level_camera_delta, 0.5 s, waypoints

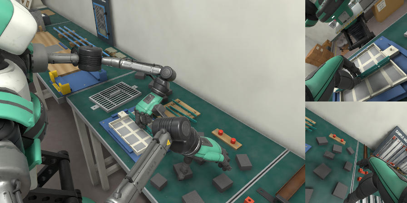R 121 527 426, 0 100 0, 91 0 41, 96, tips 15 -12 123, 21 106 124, 4 106 125, -13 107 122, -28 104 102. L -46 626 729, -3 100 -6, 78 6 63, 0, tips 15 -40 125, 24 -54 126, 6 -54 125, -10 -42 58, -22 -41 53. Base. Camera 670, -1 58 82, 100 2 0

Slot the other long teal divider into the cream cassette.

R500500500 L500512500t501492498i499504499m500504498r500501500l500500500 B500500500
